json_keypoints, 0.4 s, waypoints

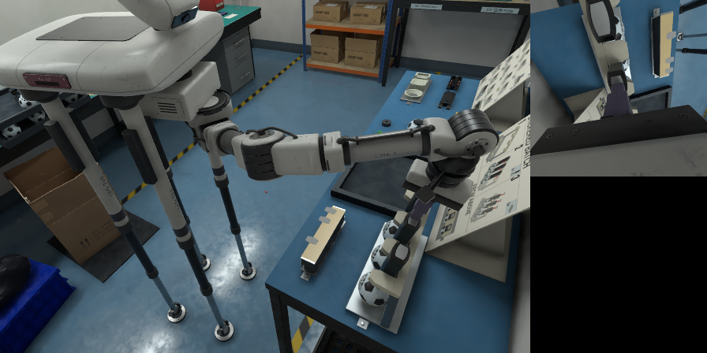R 805 -180 1070, -18 5 -98, -95 24 18, 0. Base. Camera 689 -716 1631, -29 69 -66, 95 31 -10
{"arm": {"points": [826.7, -185.4, 1188.3, 815.0, -182.0, 1068.5, 795.9, -177.3, 1072.2]}, "base": [0.0, 0.0, 0.000]}

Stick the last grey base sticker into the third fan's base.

{"arm": {"points": [770.3, -155.7, 1204.9, 770.3, -150.5, 1083.8, 735.7, -152.5, 1088.8]}, "base": [0.1, 0.1, 0.000]}
